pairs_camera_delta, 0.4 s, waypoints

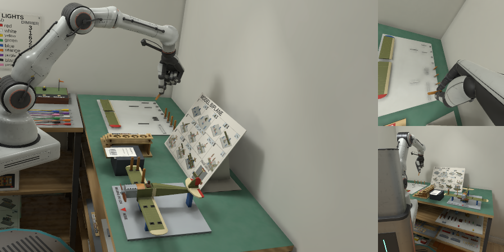R -129 -172 1875, -21 96 19, 28 -13 95, 0, tips 21 56 176, 23 77 178, 9 64 89, -15 61 79, -31 60 72. Base. Camera 793, 16 -91 -38

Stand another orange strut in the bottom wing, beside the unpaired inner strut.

position x=-6 y=+46 z=-112 rotation rx=-14.9 ry=+17.7 rz=+16.2 thumb thumb_x=+2 thumb_y=+16 thumb_z=-5 index index_x=+3 index_y=-16 index_z=-6 middle middle_x=+0 middle_y=+0 middle_z=+1 ring ring_x=+0 ring_y=+0 ring_z=+0 little little_x=+1 little_y=+0 little_z=+0 | base forward=+0 left=+0 turn_left=+0.0
